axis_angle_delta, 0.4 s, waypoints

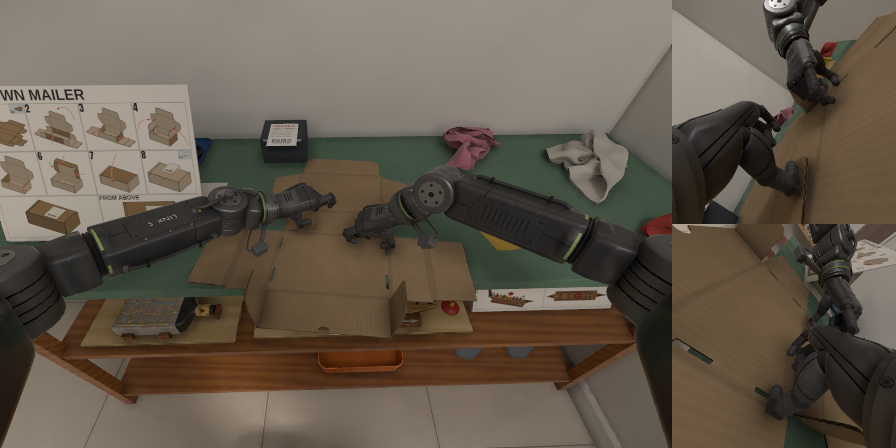R 547 -82 2, 12 1 -99, 21 98 4, 30, tips 13 10 91, 13 69 91, 5 37 62, -8 34 55, -18 33 50. L 613 15 30, 38 -48 -79, -20 79 -58, 30, tips 13 -10 91, 13 -69 91, 5 -36 62, -9 -33 56, -18 -33 50. Base. Head -2 45. Camera 134 -3 487, 70 -2 -71, -3 -100 0

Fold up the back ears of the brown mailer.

right position: 0.0 0.0 1.3; rotation: 0.88 0.46 0.10 0.3; gripper: 3.1; thumb: 0.2 0.0 0.0; middle: 0.0 0.0 0.1; ring: 0.0 0.0 0.0; little: 0.0 0.0 0.0
left position: 0.4 3.8 3.9; rotation: 0.91 -0.37 -0.20 9.2; gripper: 3.1; thumb: 0.0 0.1 0.0; index: 0.0 0.0 0.0; middle: 0.0 -0.1 -0.1; ring: 0.0 0.0 0.0; little: 0.0 0.0 0.0
base: 0.0 0.0 0.0
head: 0.1 0.0
